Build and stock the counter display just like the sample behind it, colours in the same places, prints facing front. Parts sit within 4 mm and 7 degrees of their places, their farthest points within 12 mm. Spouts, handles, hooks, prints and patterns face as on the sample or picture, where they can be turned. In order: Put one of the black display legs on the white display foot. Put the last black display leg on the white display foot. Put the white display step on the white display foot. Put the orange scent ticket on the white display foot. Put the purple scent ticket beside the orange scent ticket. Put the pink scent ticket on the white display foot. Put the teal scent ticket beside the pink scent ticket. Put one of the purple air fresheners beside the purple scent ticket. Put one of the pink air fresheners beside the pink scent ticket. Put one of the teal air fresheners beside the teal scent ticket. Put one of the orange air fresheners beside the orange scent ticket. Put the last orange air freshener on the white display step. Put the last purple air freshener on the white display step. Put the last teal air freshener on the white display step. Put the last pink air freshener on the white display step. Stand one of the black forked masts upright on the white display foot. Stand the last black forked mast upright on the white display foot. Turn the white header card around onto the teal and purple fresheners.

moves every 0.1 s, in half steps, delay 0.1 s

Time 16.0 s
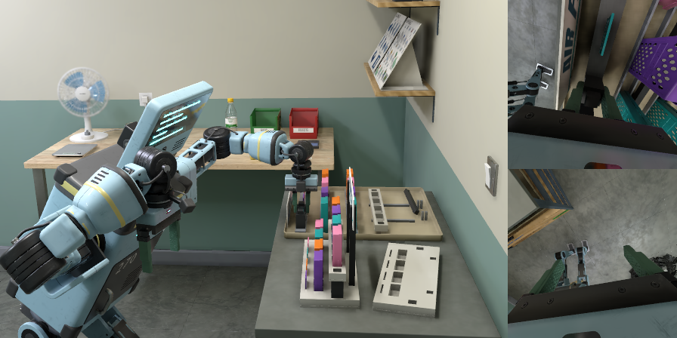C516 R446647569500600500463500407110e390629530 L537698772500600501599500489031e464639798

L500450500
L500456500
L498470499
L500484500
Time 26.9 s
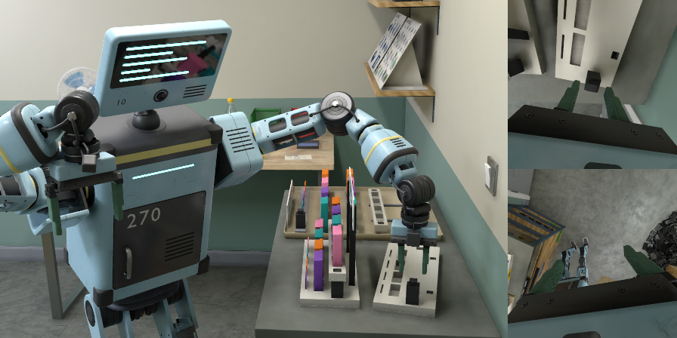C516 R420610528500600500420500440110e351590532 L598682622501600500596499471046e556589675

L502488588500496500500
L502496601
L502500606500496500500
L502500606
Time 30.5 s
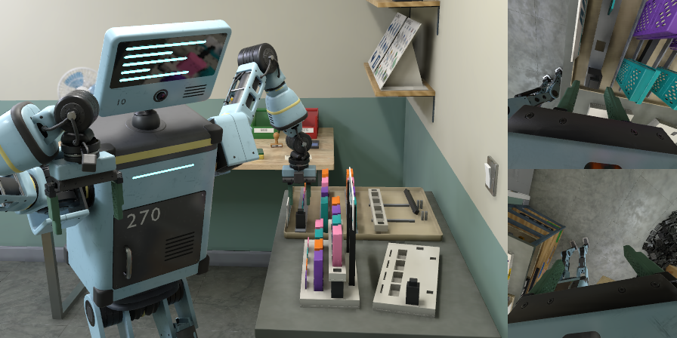C516 R420610529500600500420500440110e351590532 L534684755500600501599500489046e502561738

L500500500
hold
hold
hold
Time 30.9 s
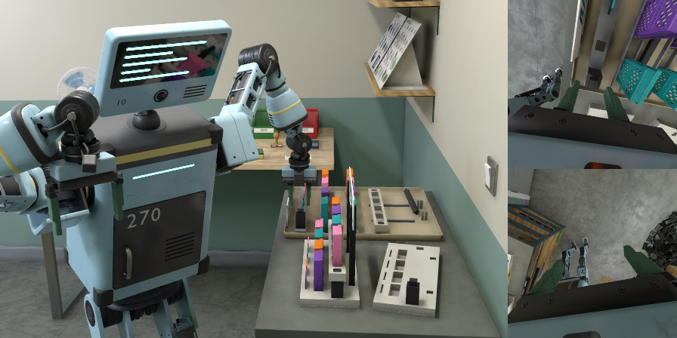C516 R420610528500600500420500440110e351590532 L534684755500600501599500489046e502561738

L503508500
L503516500
L502532501502502501500
L502544501
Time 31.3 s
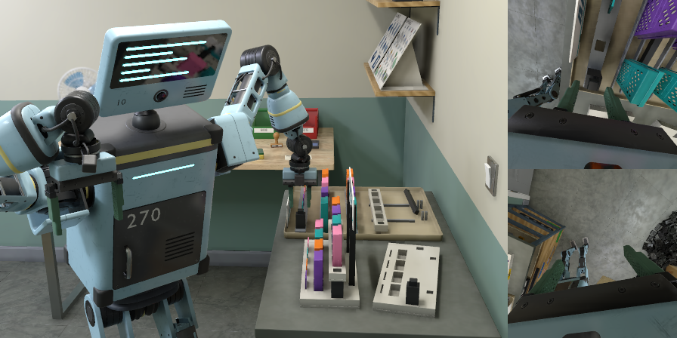C516 R420610528500600500420500440110e351590532 L535687755500600501599500489046e504562739

L503546503
L503542500
L500530500
L500518500
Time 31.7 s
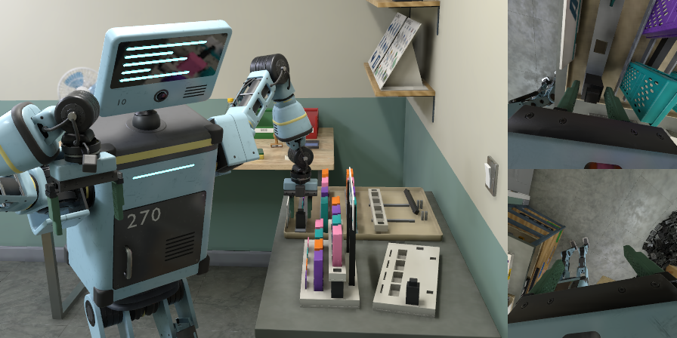C516 R420610528500600500420500440110e351590532 L535697755499600502599501488046e511568741

L500508500
hold
hold
L500500500500500500460
L500500500500500500460
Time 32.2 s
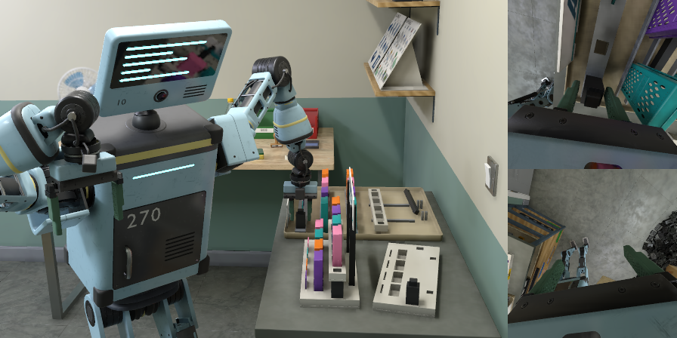C516 R420610528500600500420500440110e351590532 L535698755500600502599500488046e512570742

L500500500500500500460
hold
hold
hold
L500490500
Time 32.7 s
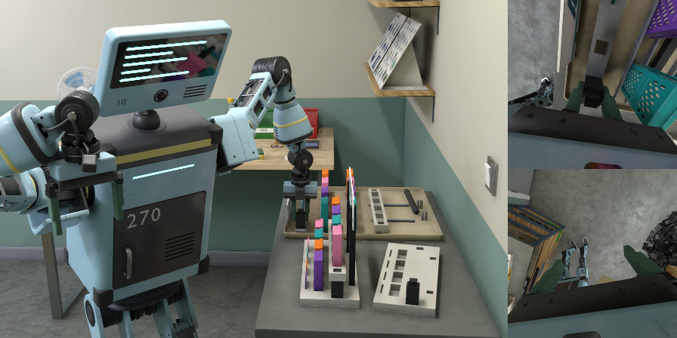C516 R420610528500600500420500440110e351590532 L535698755500600502599500488031e512570742

L500476500
L503460497
L505448494
L515448482
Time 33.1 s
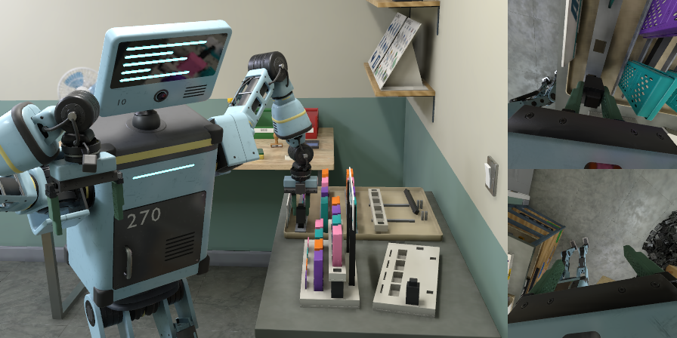C516 R420610529500600500420500440110e351590532 L535692755500600502599500488031e510567740

L530452465500502500500
L547452451500504500500
L557452438498504499500
L561452434498504499500
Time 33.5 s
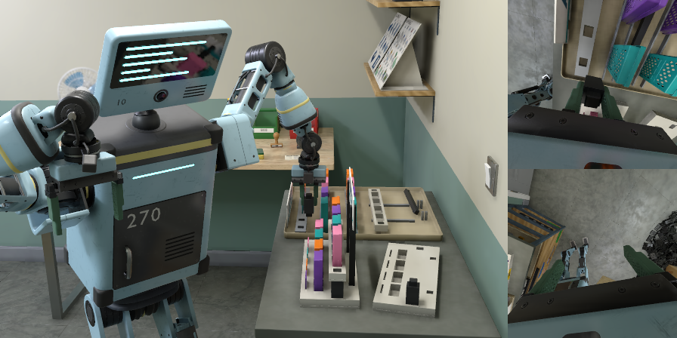C516 R420610528500600500420500440110e351590532 L543681746500600502599500486031e508559733

L561452434500504500500
L561450439500504500500
L564452446499504502500e504492485
L567464457497504500500
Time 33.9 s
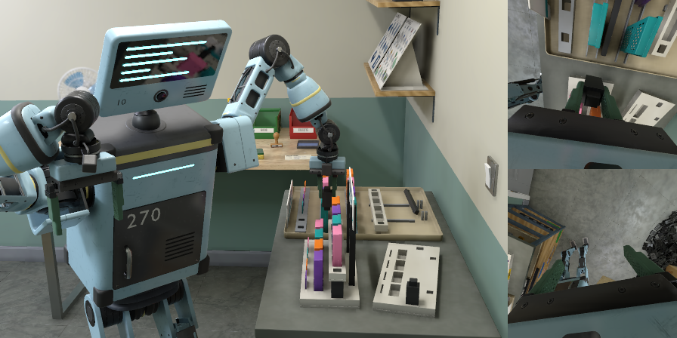C516 R420610528500600500420500440110e351590532 L557670732500600502599501483031e511553724

L574482465498504499500
L582500465500506500500
L590514461500506500500
L592526459500504500500
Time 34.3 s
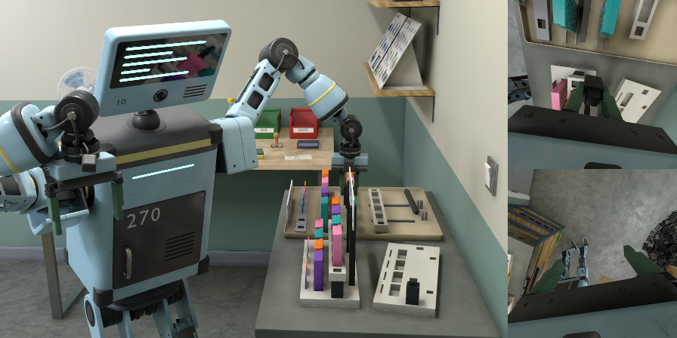C516 R420610529500600500420500440110e351590532 L574667724499600502598501479031e517556723

L588536461500504497500
L586540463500506497500
L588542461
L588542461500504500500
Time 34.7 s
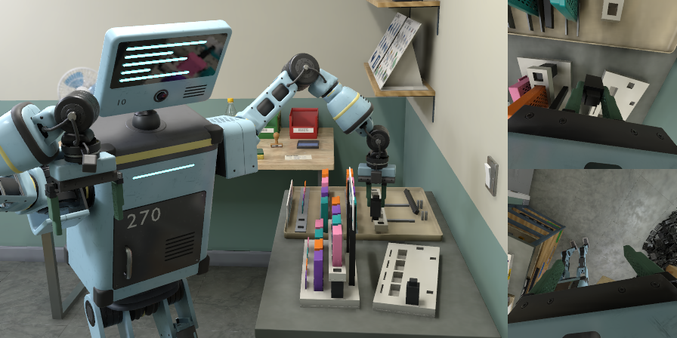C516 R420610528500600500420500440110e351590532 L594675715500600501597501476031e533568721

L586540460500506500500e562574476
L585538461500506497500
L581538463500506497500
L568534469
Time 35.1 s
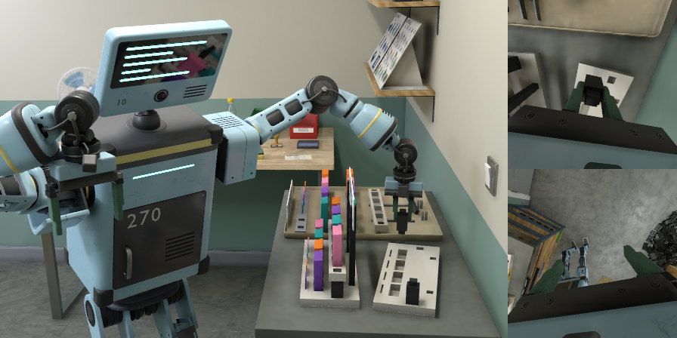C516 R420610528500600500420500440110e351590532 L612684707500600501596501473031e547584716

L555530475501504498500
L538526483
L522526490
L509518495
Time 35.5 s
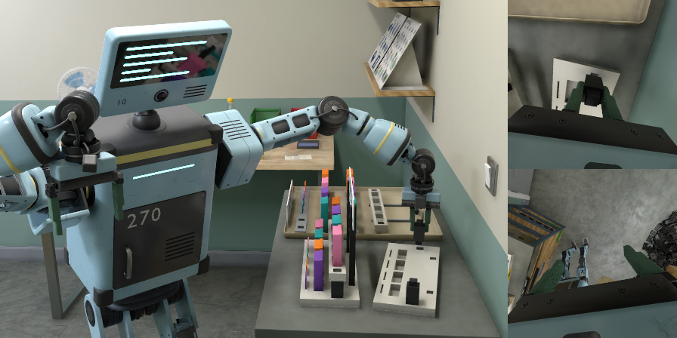C516 R420610528500600500420500440110e351590532 L623690703500600502596501471031e554599711

hold
hold
hold
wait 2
L500504500
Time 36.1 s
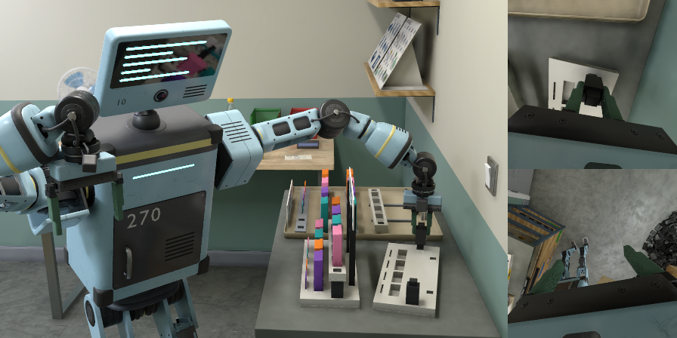C516 R420610528500600500420500440110e351590532 L623692703500600502596500471031e555602710

L500508500
L499510502
L500510500
L500510500
